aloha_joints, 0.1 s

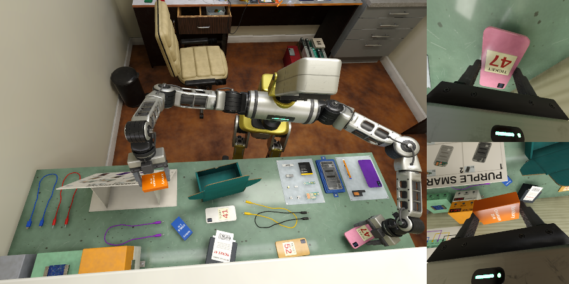R joints 144 71 -116 79 -75 95 -11, 455 -466 350, 39 11 -91, -32 95 -2, 83. L joints 100 61 -119 66 -64 67 -62, 512 439 51, 12 -20 -97, 87 50 0, 71. Torso joints 378. Base. Camera 650 -257 1056, -46 -3 -89, -11 99 3
[1.750, 1.059, -2.085, 1.157, -1.120, 1.162, -1.084, 0.64, 2.518, 1.246, -2.016, 1.377, -1.310, 1.660, -0.192, 0.76, 0.378, 0.000, 0.000, 0.000]

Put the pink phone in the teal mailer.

[1.874, 1.140, -2.156, 1.443, -1.208, 1.127, -0.893, 0.61, 2.519, 1.246, -2.016, 1.376, -1.310, 1.661, -0.193, 0.73, 0.378, 0.000, 0.000, 0.000]
